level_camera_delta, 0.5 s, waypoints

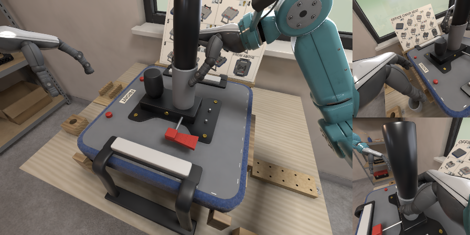R 19 196 317, -62 71 -33, -47 0 88, 58, tips 16 9 125, 24 81 126, 6 83 125. L -261 221 326, 38 91 -18, -42 0 -91, 89, tips 15 5 125, 23 -99 125, 7 -99 125. Base. Camera 541, 0 75 67, 100 0 0

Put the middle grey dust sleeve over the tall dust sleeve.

R511497506500500500520t500492500i500512500m500510500 L474608521492482474501t500500500i500500500m500500500 B500500500
